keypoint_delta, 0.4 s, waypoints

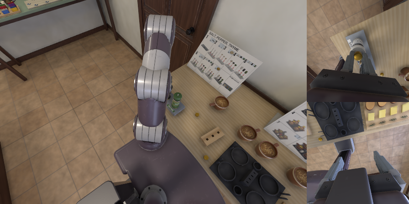R 435 518 -169, 1 100 -1, 57 -1 -82, 94. L 46 653 577, 0 100 0, 100 0 8, 25. Base. Head 55 60. Camera 1692, 0 87 50, 100 0 0

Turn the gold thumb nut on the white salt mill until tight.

R500500500500500500500500500 L500500500511500502489500498 B500500500 E499500
